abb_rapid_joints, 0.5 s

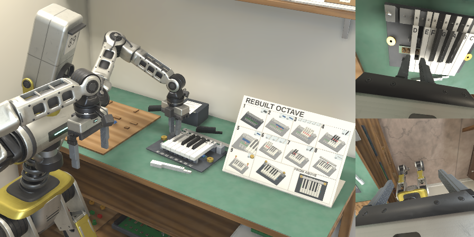R joints 140 35 -99 106 -46 98 -109, 322 -112 341, 0 0 -100, 0 -100 0, 110. L joints 44 124 -67 117 106 -65 72, 208 522 88, 0 -1 -100, 98 -21 0, 23. Torso joints 407. Base. Camera 1093 -970 1033, -45 77 -46, 86 51 2
T_ROB_R: MoveAbsJ [139.6,34.9,-98.7,105.9,-45.6,98.4,-108.7], vmax, fine, tool0;
T_ROB_R: g_MoveTo 110.0;
T_ROB_L: MoveAbsJ [43.8,124.3,-67.1,116.8,105.7,-64.5,71.8], vmax, fine, tool0;
T_ROB_L: g_MoveTo 22.9;
Set_torso [407.0];
Set_base [0.0,0.0,0.0];

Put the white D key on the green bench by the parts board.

T_ROB_L: MoveAbsJ [43.5,125.1,-67.6,115.1,106.8,-64.4,74.9], vmax, fine, tool0;
Set_base [0.1,0.0,0.0];
